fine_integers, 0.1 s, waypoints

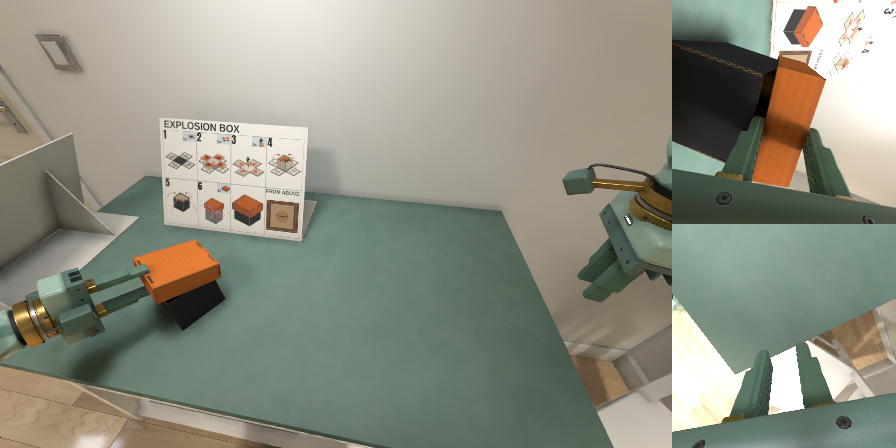R 390 -359 1023, 1 0 -100, 91 -43 0, 24. L 475 354 922, 70 -67 -23, 21 -12 97, 37. Base. Camera 172 -1 1326, 75 -1 -66, -1 -100 0
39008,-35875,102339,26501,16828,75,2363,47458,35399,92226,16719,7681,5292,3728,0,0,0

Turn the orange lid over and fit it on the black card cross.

39019,-35879,102315,26601,16652,55,2363,46555,35881,92301,16815,7601,5320,3006,-7,-3,-9
